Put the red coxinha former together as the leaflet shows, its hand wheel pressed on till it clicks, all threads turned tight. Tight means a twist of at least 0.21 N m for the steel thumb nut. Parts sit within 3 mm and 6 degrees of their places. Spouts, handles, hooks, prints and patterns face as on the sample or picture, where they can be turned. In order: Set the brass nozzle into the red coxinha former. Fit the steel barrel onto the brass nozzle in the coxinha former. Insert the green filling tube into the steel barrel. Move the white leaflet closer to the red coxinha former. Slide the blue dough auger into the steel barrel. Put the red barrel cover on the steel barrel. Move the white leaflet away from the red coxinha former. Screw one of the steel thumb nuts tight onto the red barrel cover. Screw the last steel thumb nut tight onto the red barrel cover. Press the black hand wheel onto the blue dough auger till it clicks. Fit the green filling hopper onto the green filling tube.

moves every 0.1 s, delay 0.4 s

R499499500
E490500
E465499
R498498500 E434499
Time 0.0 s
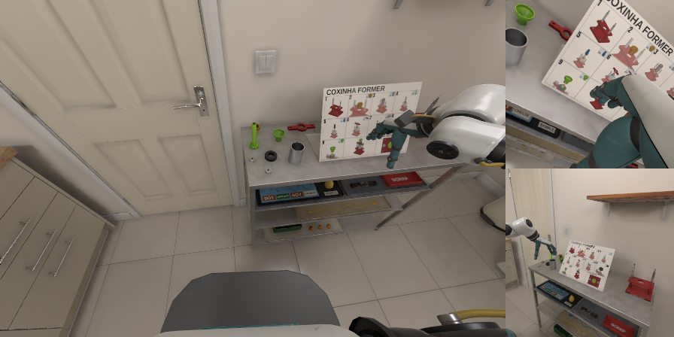C550 R598592351500600500497500600096t515488623i521606624m504606625r487607622l472604602e628535251 E498548

E412499
E412499
E434499
hold
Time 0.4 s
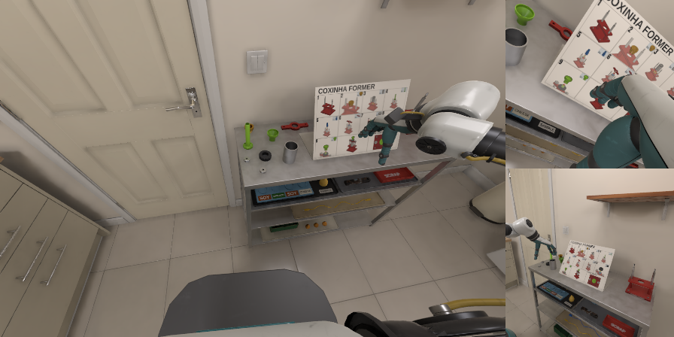C550 R585593361500600500486500599096t515488623i521606624m504606625r487607622l472604602e625536264 E492548

hold
hold
hold
hold
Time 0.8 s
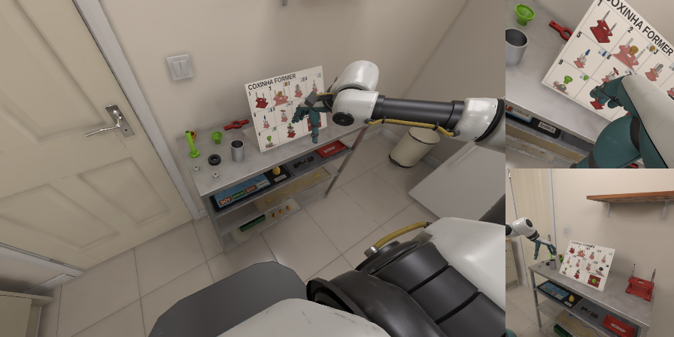C550 R543593380500600500457500590096t515488623i521606624m504606625r487607622l472604602e610535300 E474548

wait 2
R499495500
R499488500e500490499
R499479499e500479498
R499471499e499469498
R499474499e499470499
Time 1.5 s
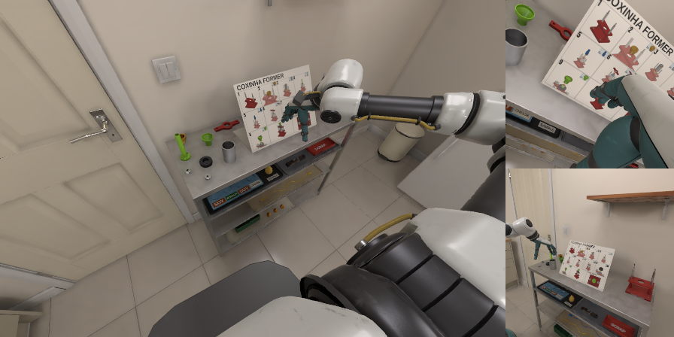C550 R540593381500600500455500589096t515488623i521606624m504606625r487607622l472604602e609535302 E473548

R499478499e499474499
R498481499e499477500
R498481500e500477500
R499481500e499478500
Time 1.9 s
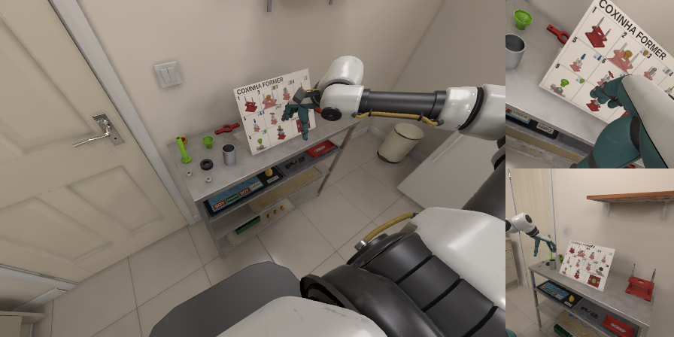C549 R540590382500600500455500589096t515488623i521606624m504606625r487607622l472604602e608530302 E473548

R499481500e500479500
R498481500e500479501
R498485499e500482501
Re501491501
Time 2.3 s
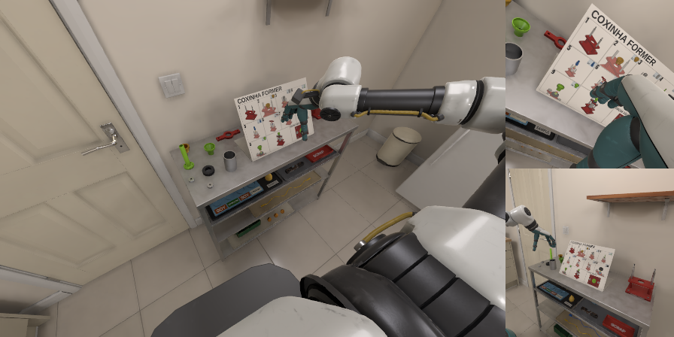C548 R539591383500600500455500589096t515488623i521606624m504606625r487607622l472604602e606528304 E473548

hold
R499501500
hold
hold
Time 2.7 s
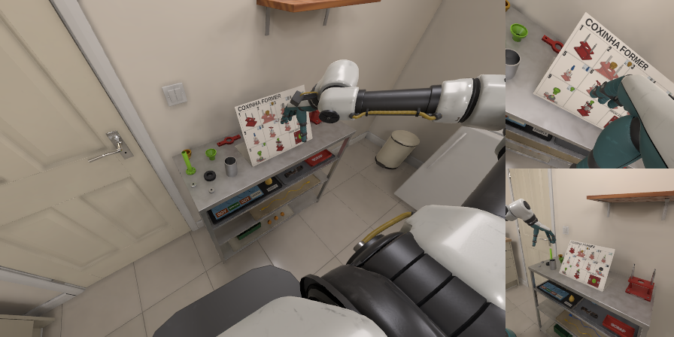C548 R539592384500600500455500589096t515488623i521606624m504606625r487607622l472604602e606527305 E473548

hold
hold
Ri501500500r500489501l500498501
Ri502500500m501500500r500458494l502476507
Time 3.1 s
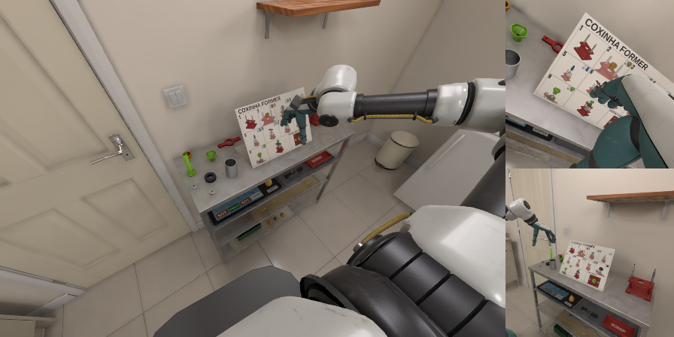C548 R539594384500600500455500589096t515488623i521606624m504606625r487607622l472604602e606529305 E473548

Rm502500500r502436467l506446496
Ri502500500m502500500r503449447l507439468
Rr502476456l504462454
Rl502488463
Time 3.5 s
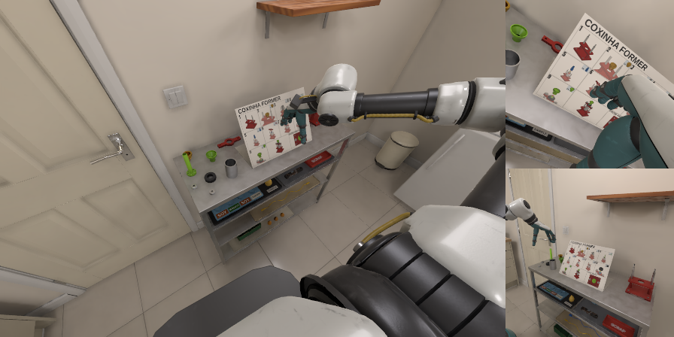C548 R539593384500600500455500589096t515488623i522605624m504606625r487591622l472598605e606528305 E473548

Rl500500483
Rr500501495l501500494
Rr500500498 B503501504
Rr500500498 B510502516
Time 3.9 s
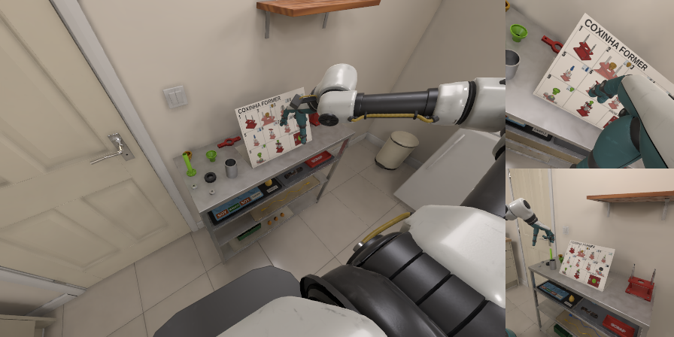C548 R539593384500600500455500589096t515488623i524605624m506606625r490540571l478539565e606528305 E473548

Rr500500498 B519505532
Rr500500498 B528508548
B537511561
B542512569
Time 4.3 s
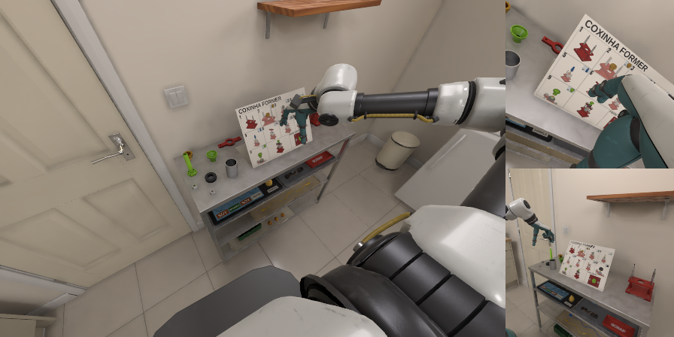C548 R538593384499600500455499589096t515488623i524605624m506606625r490540568l479539560e605529306 E473548

B544513574
B544513575
B542512571
B538511563
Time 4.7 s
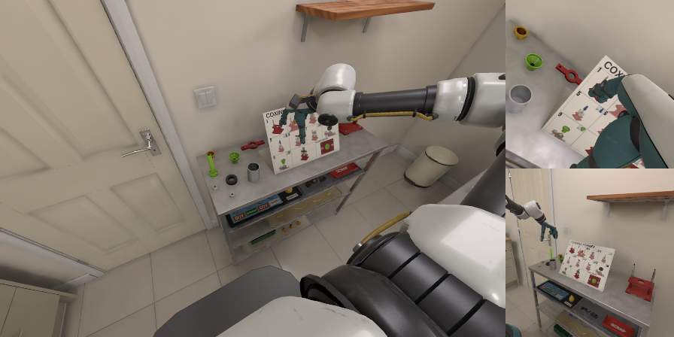C548 R538594384500600500455500589096t515488623i524605624m506606625r490540566l479539559e604526306 E473548

B531509552
B522506537
B512503521
hold
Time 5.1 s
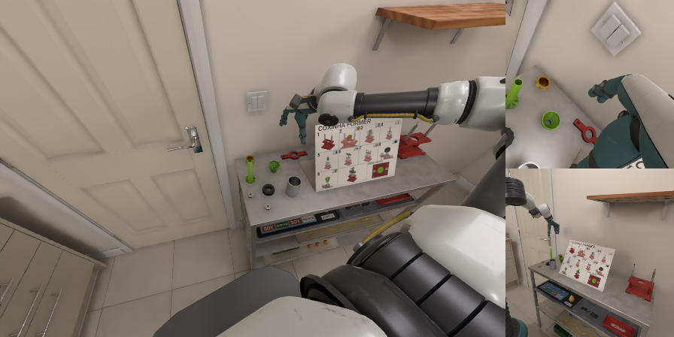C548 R538594383500600500455500589096t515488623i524605624m506606625r490540566l479539559e606528304 E473548

hold
hold
hold
hold
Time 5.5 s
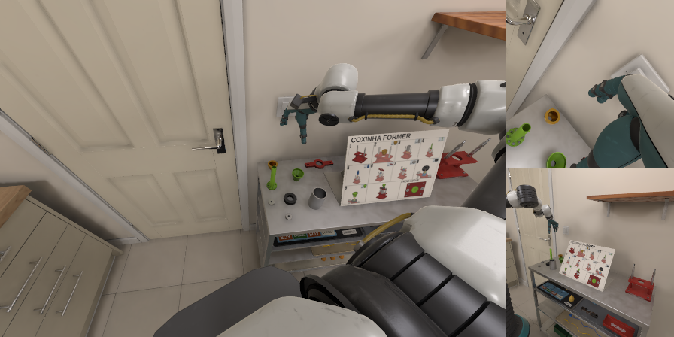C548 R539593383500600499455500589096t515488623i524605624m506606625r490540566l479539559e608530303 E473548

hold
hold
hold
hold
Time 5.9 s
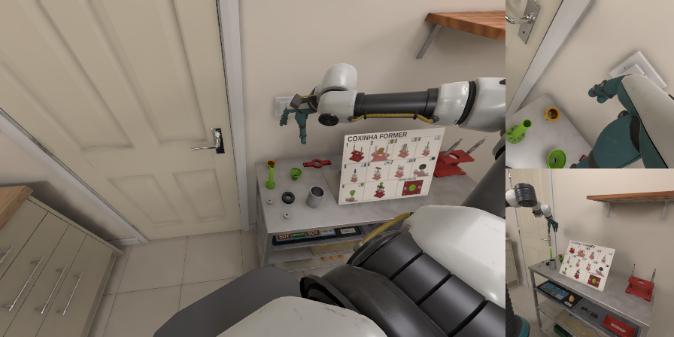C548 R538593384500600500455500589096t515488623i524605624m506606625r490540566l479539559e605528305 E473548

hold
R499499499
R500501499500501499500
R502503498500502499500
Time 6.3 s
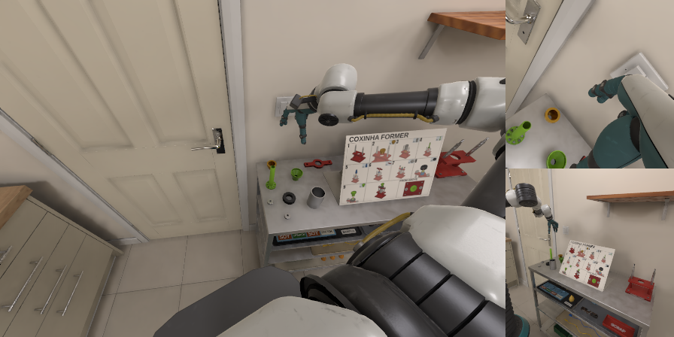C548 R539593384500600500455500589096t515488623i524605624m506606625r490540566l479539559e606528305 E473548

R504505497500503499500
R506507497500504499500
R507510496500505498500
R507511496501506498500
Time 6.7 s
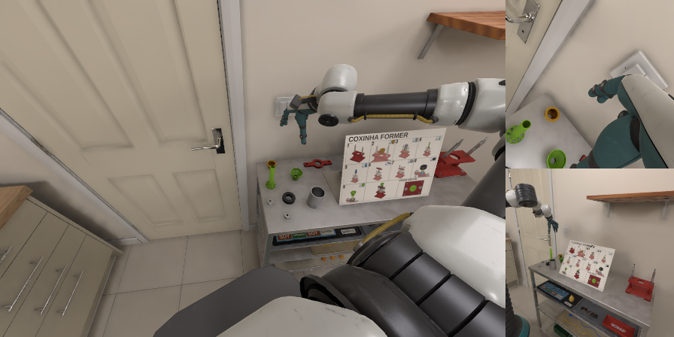C548 R539594383500600500456500590096t515488623i524605624m506606625r490540566l479539559e606530305 E473548

R507512495501507498500
R507512495501508498500
R506513494501509498500
R505512494501511499500e498554494
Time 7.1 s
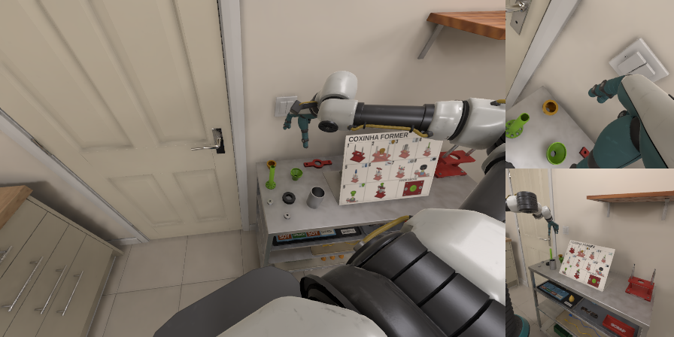C548 R542598382502600500462501593096t515488623i524605624m506606625r490540566l479539559e609541303 E473548

R503512494501512500500e494557494
R502511493501512500500e489556495
R500511492501512500500e486553494
R499508491501513500500e483549494
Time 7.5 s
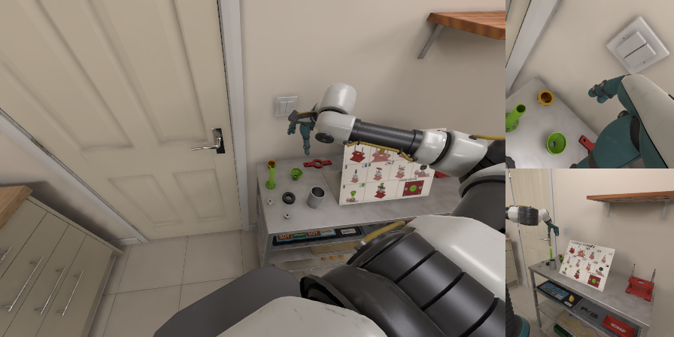C548 R545603380504600501474500596096t515488623i524605624m506606625r490540566l479539559e610560301 E473548

R498507491500513501500
R498507490500513501500
R497505491500512501500
R496504491499510501500
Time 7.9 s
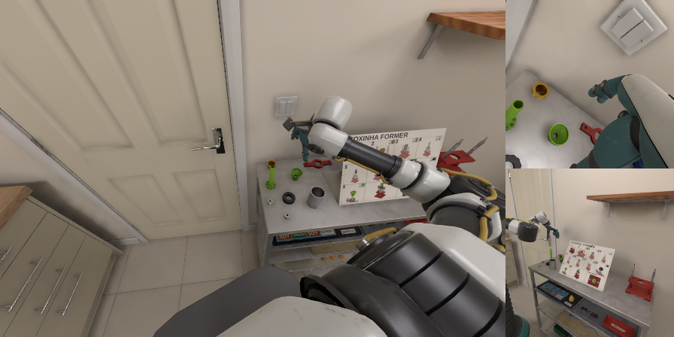C548 R546608377503600502490498600096t515488623i524605624m506606625r490540566l479539559e605581299 E473548

R496503492499509501500
R497502492499507501500
R497501494499506501500
hold
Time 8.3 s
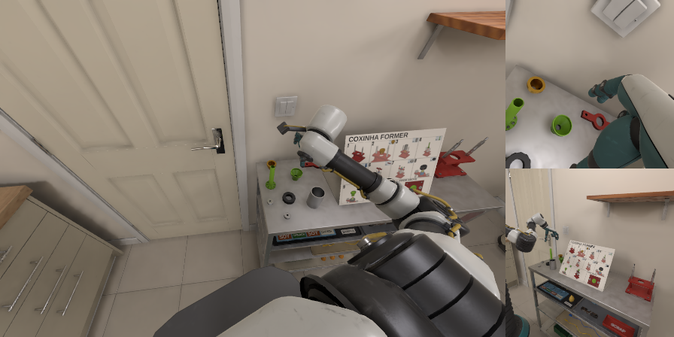C548 R546610374501600501506499600096t515488623i524605624m506606625r490540566l479539559e596596298 E473548

R497500499
hold
hold
hold
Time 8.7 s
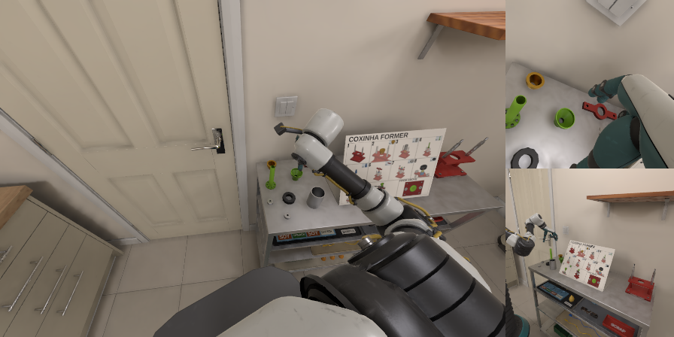C548 R545611372500600500515500599096t515488623i524605624m506606625r490540566l479539559e592602297 E473548

hold
hold
R497497499
R496497499
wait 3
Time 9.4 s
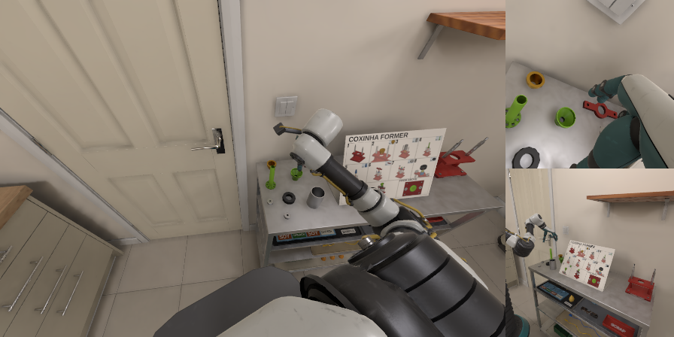C548 R545611371500600500515500599096t515488623i524605624m506606625r490540566l479539559e591603297 E473548

R495502508501503500500t500506501i500491501m500493500
R491507517501507500500t500512501i500485501m500488500
R484514528500511500500t500513501m500488500
R480519535500514499500t500506500i500496500m500495500
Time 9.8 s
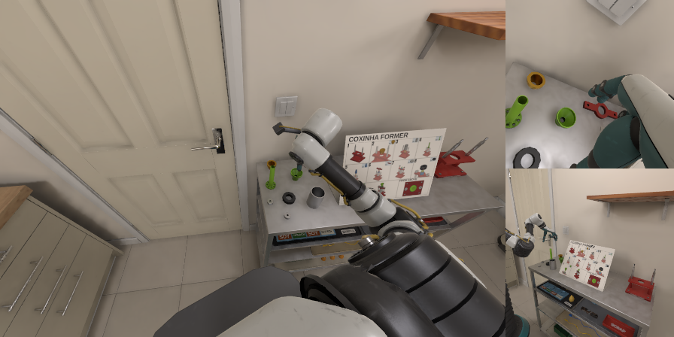C548 R545611371500600500514500599096t515488623i524605624m506606625r490540566l479539559e590604297 E473548

R478522540500516499500t500505500i500499500m500495500
R478523542500516499500t500509501i500495500m500496500r500501499
R481522538500515499500t500502500i500499500r500501500
R484521533501514499500
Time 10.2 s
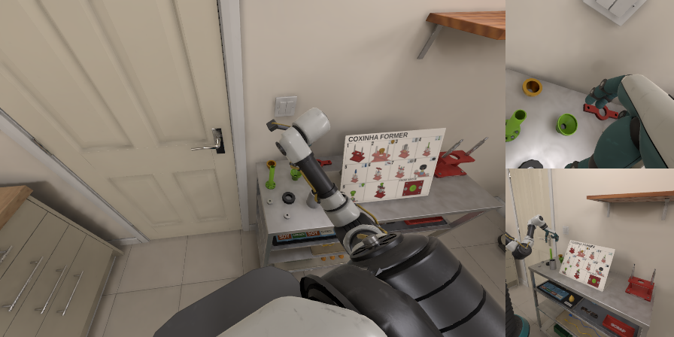C548 R541616381499600500527500596077t515501624i524591625m506594625r490540566l479539559e563617301 E473548

R486522528501513500500i500502500
R487524525501512500500t500499500
R489527522501512500500
R490529519501512499500
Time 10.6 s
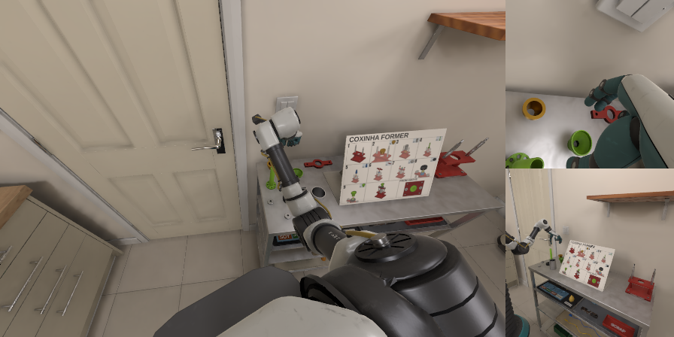C548 R534625396500600499546501589071t515504625i524590626m506590625r490540566l479539559e541617307 E473548

R492531514501512500500
R494532511501512500500
R496533507501512500500
R497533505501511499500
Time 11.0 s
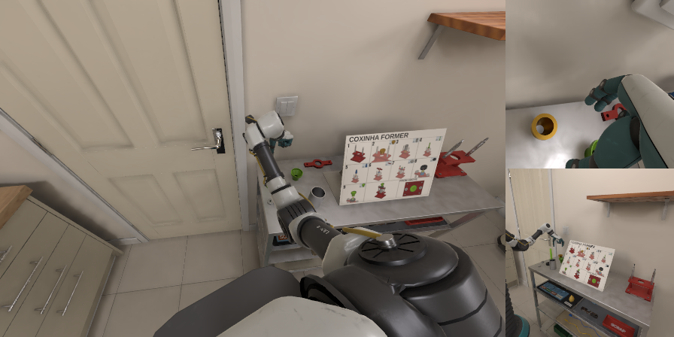C548 R529636405500600499560501580072t515503625i524590626m506590625r490540566l479539559e532613311 E473548

R498529502501509500500
R499523500500506500500
R500512499
hold
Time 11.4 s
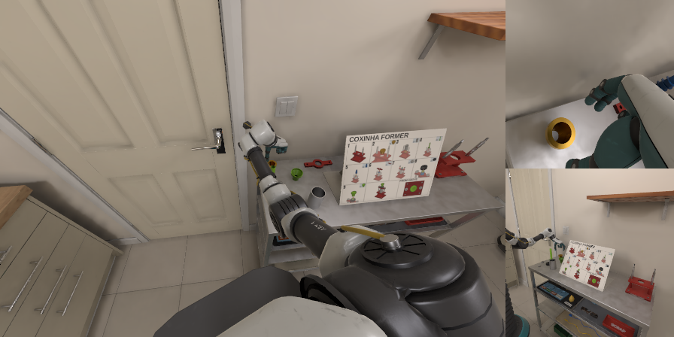C548 R528649409500600500572500570072t515503625i524590626m506590625r490540566l479539559e527611313 E473548

R500499498501500500500
hold
hold
R500503501t500504500i500496500m500495500
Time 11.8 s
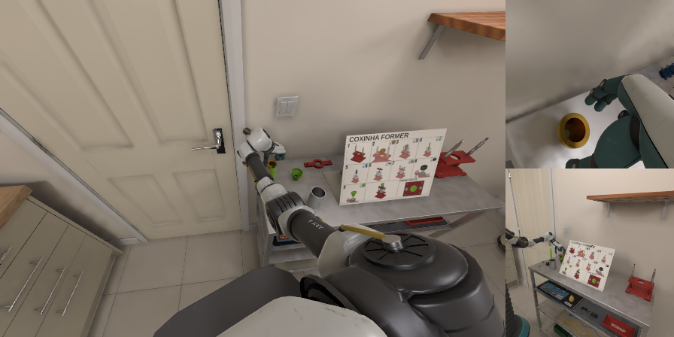C548 R528656409500600500575500566072t515503625i524590626m506590625r490540566l479539559e526610314 E473548

R500510503
R501514503t500504500i500495500m500495500
R501513501t500504500i500495500m500495500
R500508499t500504500i500495500m500495500
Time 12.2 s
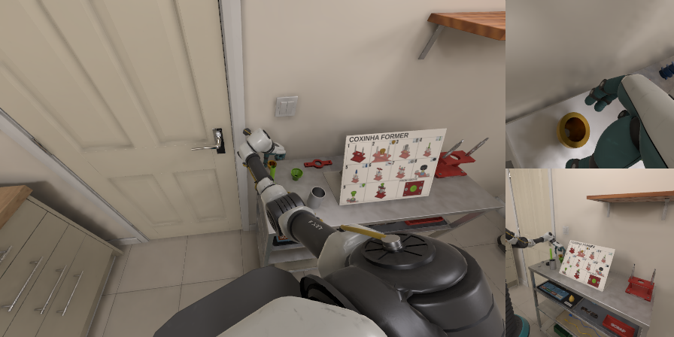C548 R528657410500600500575500566071t515504625i524590625m506589625r490540566l479539559e526610314 E473548

Rt500504500i500495500m500495500
Rt500504500i500495500m500495500
Rt500504500i500495500m500495500
Rt500504500i500495500m500495500
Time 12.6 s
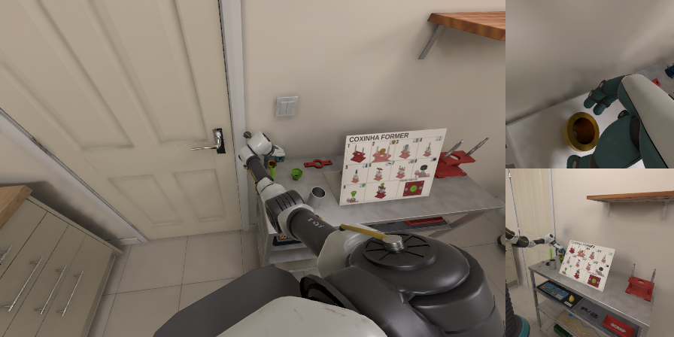C548 R528662411500600500575500566059t515509625i524583625m506582625r490540566l479539559e525609314 E473548

R500498499t500504500i500495500m500495500
Rt500504500i500495500m500499500
Rt500499500i500494500
Rt500505499i500498499m500498499
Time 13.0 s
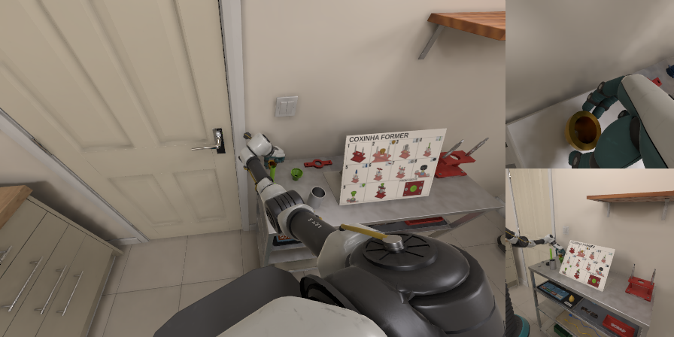C548 R528663411500600500575500566048t515514625i524577626m506577625r490540566l479539559e525609315 E473548

Rt501513498i499495499m500493498r500500497l500501498
Rt502522496i499492498m500490497l501500497
Ri499491498r500500497l501500497
Rt501521496i499489498m500489497r500500497l501500498
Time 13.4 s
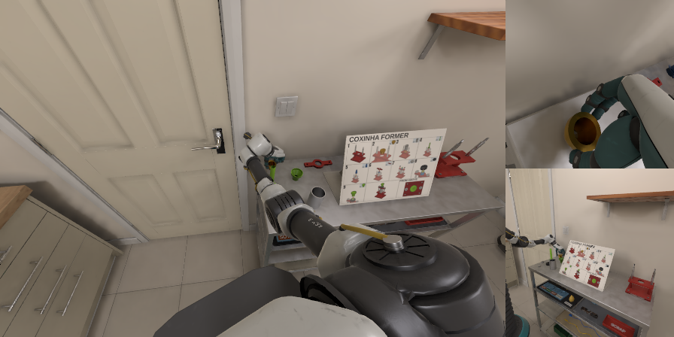C548 R528663411500600500575500566045t515515624i524574625m506574625r490540566l479539559e525609315 E473548

Rr500500497l500500498
Rl500500498
Rr500500497l500500498
hold
R501496498t502521496r500501497l500501498
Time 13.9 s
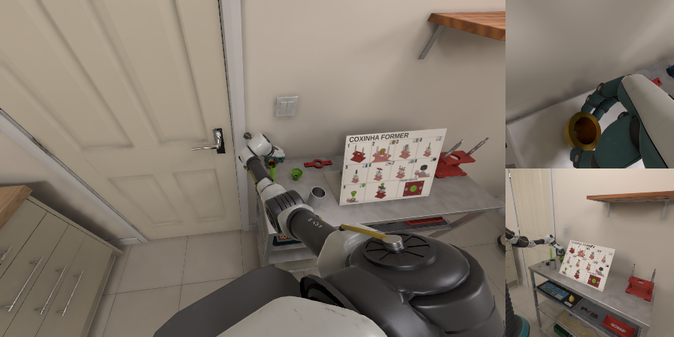C548 R528663411500600500575500566042t515516624i524573625m506573625r490540562l479539556e525609314 E473548

hold
hold
Rr500501498l500501499
hold
hold
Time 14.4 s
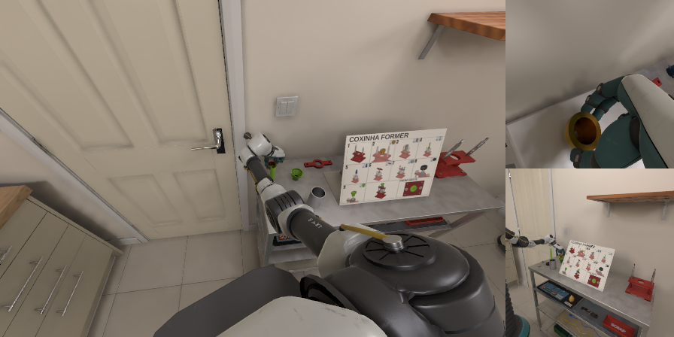C548 R528662410500600500575500566042t515516624i524573625m506573625r490541558l479540553e526609314 E473548

R500487499500499500500r499501499l500501499
R500475498500498500500
R503461497500495500500
R505454495500492500500
R511449493500490500500
R515450489500490500500
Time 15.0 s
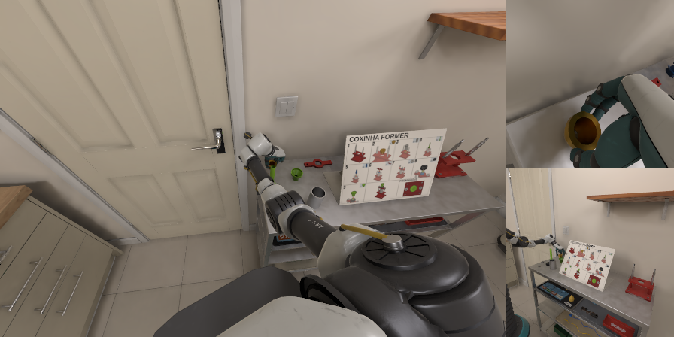C548 R528660410500600500575500566042t515516624i524573625m506573625r490542556l478542551e526610314 E473548

R522450486500489500500
R526451484500488500500
R529450482500488500500
R530449481500488500500
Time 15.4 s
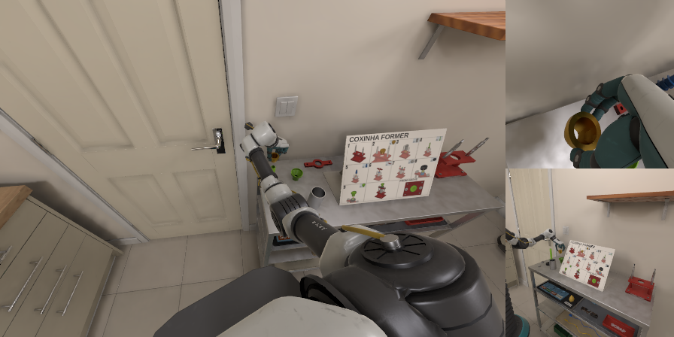C548 R531643409500600500567500574042t515516624i524573625m506573625r490542556l478542551e532612312 E473548

R530449481500488500500
R530449482500488500500
R530449482499488500500
R530449482499488500500
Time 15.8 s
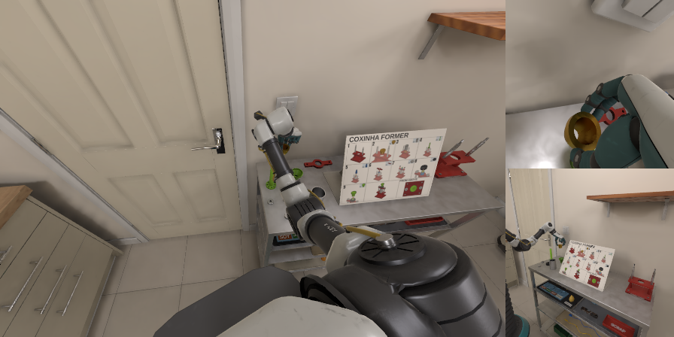C548 R541625403500600501555499583042t515516624i524573625m506573625r490542556l478542551e547613312 E473548

R528452483500489500500
R525457484500490500500t503521496r500501500
R519466488500492501500
R513474491500494501500
